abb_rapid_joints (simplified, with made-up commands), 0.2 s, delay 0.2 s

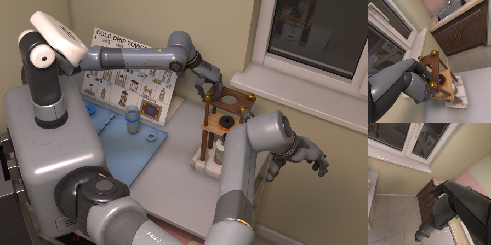R joints 79 94 -65 133 74 -69 64, 543 -222 1396, 0 0 -100, 100 0 0, 96, tips 17 -13 122, 29 106 123, 6 107 125, -18 107 121. L joints 17 58 -21 106 55 -61 8, 595 310 1159, -1 1 -100, -92 39 1, 15, tips 17 -32 123, 25 -67 124, 6 -59 124, -13 -41 62. Torso joints 927. Base. Camera -14 -780 2315, 30 62 -72, 91 -40 3
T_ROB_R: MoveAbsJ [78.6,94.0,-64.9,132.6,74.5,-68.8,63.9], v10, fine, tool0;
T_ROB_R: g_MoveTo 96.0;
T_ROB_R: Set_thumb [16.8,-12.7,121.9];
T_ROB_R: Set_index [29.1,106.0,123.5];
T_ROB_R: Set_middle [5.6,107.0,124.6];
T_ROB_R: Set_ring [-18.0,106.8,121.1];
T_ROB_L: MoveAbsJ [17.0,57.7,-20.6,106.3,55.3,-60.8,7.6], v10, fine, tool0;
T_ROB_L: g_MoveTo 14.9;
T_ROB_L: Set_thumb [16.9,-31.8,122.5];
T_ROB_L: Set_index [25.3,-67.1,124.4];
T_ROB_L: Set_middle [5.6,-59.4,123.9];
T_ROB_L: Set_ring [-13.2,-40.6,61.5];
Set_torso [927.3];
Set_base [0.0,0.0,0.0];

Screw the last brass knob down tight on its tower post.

T_ROB_R: MoveAbsJ [78.6,94.5,-64.8,133.0,74.6,-68.7,63.9], v10, fine, tool0;
T_ROB_L: MoveAbsJ [31.6,56.7,-23.1,86.5,91.8,-75.9,-54.3], v400, fine, tool0;
T_ROB_L: g_MoveTo 0.3;
T_ROB_L: Set_thumb [18.0,-39.5,120.4];
T_ROB_L: Set_index [25.3,-61.6,123.0];
T_ROB_L: Set_middle [5.6,-55.6,122.3];
T_ROB_L: Set_ring [-13.3,-41.1,58.3];
Set_base [0.0,0.0,-0.1];
